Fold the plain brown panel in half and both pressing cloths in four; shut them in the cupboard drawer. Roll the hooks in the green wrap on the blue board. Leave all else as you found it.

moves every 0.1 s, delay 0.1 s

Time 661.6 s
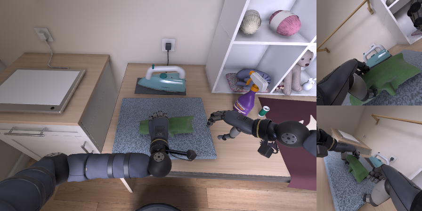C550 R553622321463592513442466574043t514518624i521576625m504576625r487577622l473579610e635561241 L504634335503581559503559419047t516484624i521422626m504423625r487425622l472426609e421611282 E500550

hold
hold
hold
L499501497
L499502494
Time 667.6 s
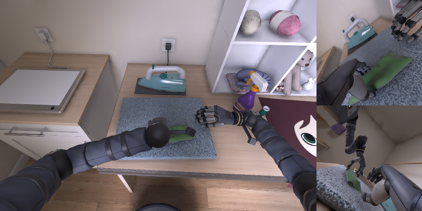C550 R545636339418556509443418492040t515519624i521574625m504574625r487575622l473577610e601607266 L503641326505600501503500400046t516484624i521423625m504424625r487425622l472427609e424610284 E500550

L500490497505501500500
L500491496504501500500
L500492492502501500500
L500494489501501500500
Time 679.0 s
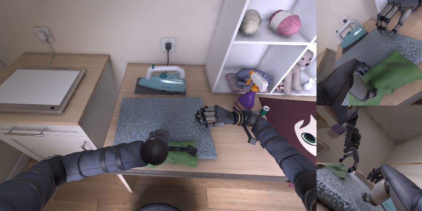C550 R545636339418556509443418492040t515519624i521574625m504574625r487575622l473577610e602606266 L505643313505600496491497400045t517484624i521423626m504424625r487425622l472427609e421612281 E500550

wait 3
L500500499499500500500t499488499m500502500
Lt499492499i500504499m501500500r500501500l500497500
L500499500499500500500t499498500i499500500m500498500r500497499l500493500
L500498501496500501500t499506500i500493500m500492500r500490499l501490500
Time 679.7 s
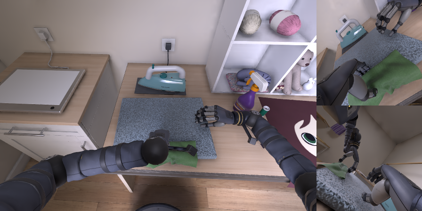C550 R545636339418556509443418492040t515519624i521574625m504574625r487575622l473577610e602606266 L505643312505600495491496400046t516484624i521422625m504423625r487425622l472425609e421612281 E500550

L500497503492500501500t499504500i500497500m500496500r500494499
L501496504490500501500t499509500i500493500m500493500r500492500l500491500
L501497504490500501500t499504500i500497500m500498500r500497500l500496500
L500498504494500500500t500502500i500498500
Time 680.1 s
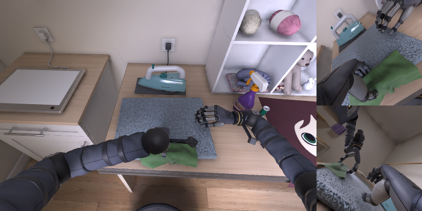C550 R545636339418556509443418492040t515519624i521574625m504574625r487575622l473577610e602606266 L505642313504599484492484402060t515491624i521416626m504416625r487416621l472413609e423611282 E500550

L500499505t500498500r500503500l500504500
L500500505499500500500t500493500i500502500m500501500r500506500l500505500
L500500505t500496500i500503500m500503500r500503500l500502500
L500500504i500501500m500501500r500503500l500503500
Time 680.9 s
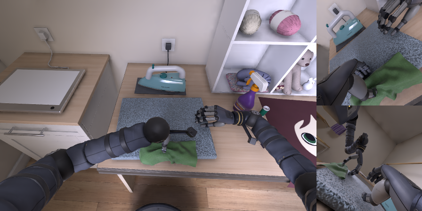C550 R545636339418556509443418492040t515519624i521574625m504574625r487575622l473577610e602606266 L505641317504598478492479403051t515485624i521419626m504418625r487422621l472420609e425610284 E500550

L501501502505500500500t500498500i500501500m500501500r500502500l500502500
L500501503t500493499i500504500m500502500r500503500l500502500
L500501504t500499500i500501500m500500501l500503500
L500501505499500500500t500495500i500503500m500502500r500502500
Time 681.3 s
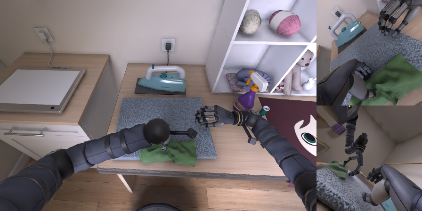C550 R545636339418556509443418492040t515519624i521574625m504574625r487575622l473577610e602606266 L505642319504598483491483402046t515482624i521422626m504421625r487425622l472422609e425610285 E500550

L500501505t500499500i500503500m500503500r501500500l500501500
L500501506499500500500t500497500i500502500m500501500r500502500l500502500
L500501505t500492499i500504500m500502500r500503500l500503500
L500500505t500499500i500501500m500501500
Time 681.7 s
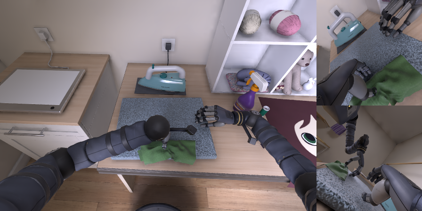C550 R545636339418556509443418492040t515519624i521574625m504574625r487575622l473577610e602606266 L505642321504598481491481402043t515482624i521425626m504423625r488426622l472425609e425609285 E500550

L501500505500500500500t500495499i500504499m500503499r500503500l500503500
Lt500501500i501500500m500503500r500498500l500498500
Lt500499500i500499500
hold
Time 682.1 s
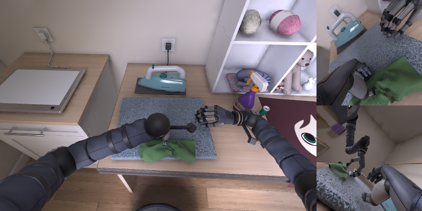C550 R545636339418556509443418492040t515519624i521574625m504574625r487575622l473577610e602606266 L506642322503598481491481402039t515480624i521428625m504426625r487428622l472426609e426609286 E500550

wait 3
L500501499
Lt501499500
hold
hold
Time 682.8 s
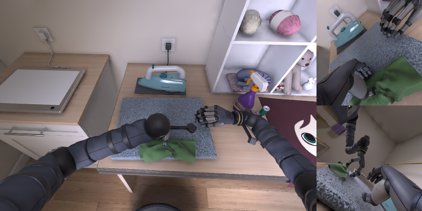C550 R545636339418556509443418492040t515519624i521574625m504574625r487575622l473577610e602606266 L506642322504598481491481402039t515480624i521426625m504426625r487426622l472425609e426609286 E500550

L500495499501502500500r500499500l500499500
L501489499503505501500t501500500i500499500m500499500e497493506
L502486498504506501500t500501500l500499500
L502486497504507501500
L502489496504511501500
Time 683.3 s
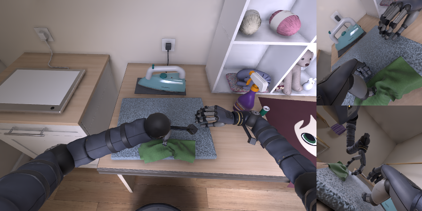C550 R545636339418556509443418492040t515519624i521574625m504574625r487575622l473577610e602606266 L506638321502599484486484402039t516480624i521426625m504426625r487425622l472424609e425607288 E500550

L502493494504514501500
L503495493505516501500
L503495492505517502500
L502495492505517502500
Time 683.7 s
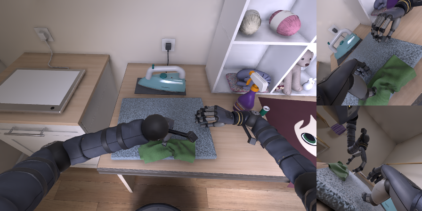C550 R545636339418556509443418492040t515519624i521574625m504574625r487575622l473577610e602606266 L507635319498600490468490406040t515481624i521425625m504425625r487425622l472424609e422605289 E500550

L502496492505516502500
L503495492504516501500
L503495492504517502500
L502496492505517502500e491491505
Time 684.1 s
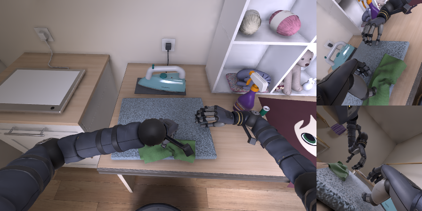C550 R545636339418556509443418492040t515519624i521574625m504574625r487575622l473577610e602606266 L508632316493600500443496418040t515481624i521425625m504425625r487425622l472424609e418602291 E500550

L502496492505516501500e491490505
L502495492504516501500
L502495492504516502500i500501500m500501500
L502498493504516502500
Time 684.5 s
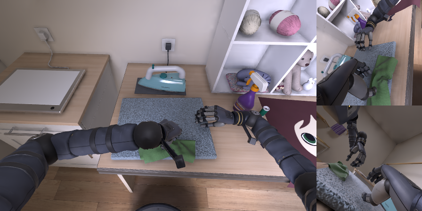C550 R545636339418556509443418492040t515519624i521574625m504574625r487575622l473577610e602606266 L509631313492599508427499432040t515481624i521425625m504425625r487425622l472424609e415599292 E500550

L503500494503516501500t500499500
L503501495503516500500
L502501495503516500500m500501500r500501500l500501500
L502501495503515501500
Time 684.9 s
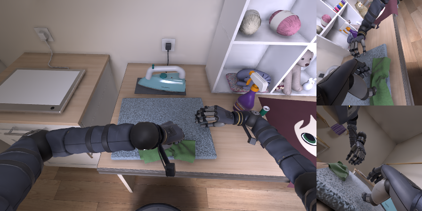C550 R545636339418556509443418492040t515519624i521574625m504574625r487575622l473577610e602606266 L510630311493599515413501451039t515480624i521426625m504426625r487425622l472424609e413596293 E500550

L502501495503515501500t500499500
L503500495503515501500i500501500
L503500495503515501500
L502501495503516501500
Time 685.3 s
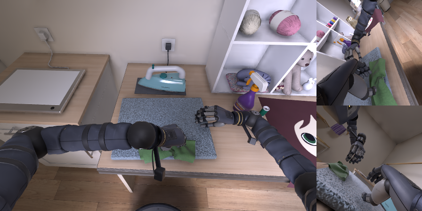C550 R545636339418556509443418492040t515519624i521574625m504574625r487575622l473577610e602606266 L511631309495598521404501472037t516479624i521427625m504427625r487426622l472424609e410593294 E500550

L502501495502516501500m500501500r500501500
L502501495502515501500
L502501495503514501500
L501501497502509500500
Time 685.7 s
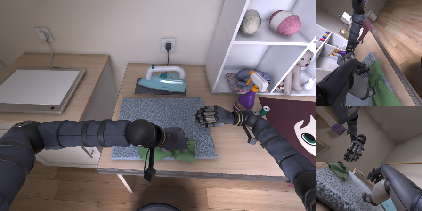C550 R545636339418556509443418492040t515519624i521574625m504574625r487575622l473577610e602606266 L512631307499597526400500495037t516479624i521427625m504428625r487427622l472424609e409589296 E500550

hold
L500500499
hold
hold
hold
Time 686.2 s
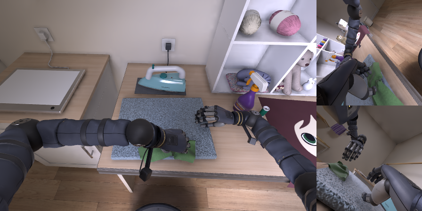C550 R545636339418556509443418492040t515519624i521574625m504574625r487575622l473577610e602606266 L513631306501596528400500503036t516479624i521427625m504428625r487427622l472424609e409588297 E500550

L500505499t500498500i500501500m500501500r500502500l500502500
L499510498t500493499i500504500m500502500r500503500l500504500
L499513498t499499500i500501500m500501500
L499513499t500494499i500503499m500502499r500502500l501503500
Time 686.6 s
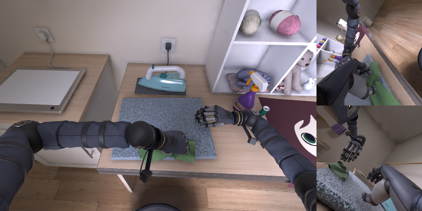C550 R545636339418556509443418492040t515519624i521574625m504574625r487575622l473577610e602606266 L513634306501596528400500503031t516475624i521430625m504429625r487429622l472427609e408589296 E500550

L499511499t500500501i500502500m500502500
L500508499t500497500m500501500r500502500l500502500
L500507499t499500500m500502500
L500507499t500496499i500501500m500501500
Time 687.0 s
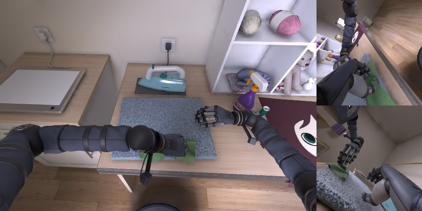C550 R545636339418556509443418492040t515519624i521574625m504574625r487575622l473577610e602606266 L513638305501596528400500503027t515473624i521432625m504431625r487431621l472430609e408591294 E500550

Lt501491498i500504499m500503499r500505500l500504500
Lt500499500i500501500m500501500l500505500
Lt499504501r500499500l500499500
Lt499504502i500500501m500501501r500502500l500502500
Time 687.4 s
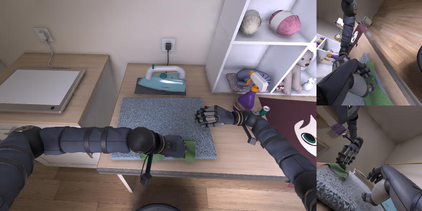C550 R545636339418556509443418492040t515519624i521574625m504574625r487575622l473577610e602606266 L513640305501596528400500503021t516469623i521434625m504433625r487436622l472434609e408592294 E500550

Lt500497500i500501500m500501500
Lt500497500i500503500m500503500r500502500l501502500
Lt500495499m500502500r500503500l501503500
Lt501491497i500506498m500503499r500503500l500503500
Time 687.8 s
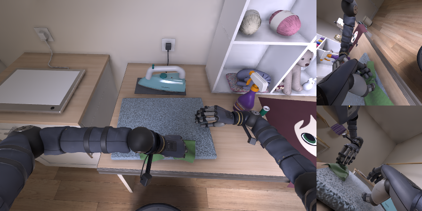C550 R545636339418556509443418492040t515519624i521574625m504574625r487575622l473577610e602606266 L513640305501596528400500503019t515469624i521435625m504435625r487437622l472435609e408592294 E500550

Lt500498500i500501500m500501500r500503500l500503500
Lt500495499i500503500m500502500r500502500l500502500
Lt500492498i500504499m500502499
Lt501487496i500508498m500504499r500502500l500502500
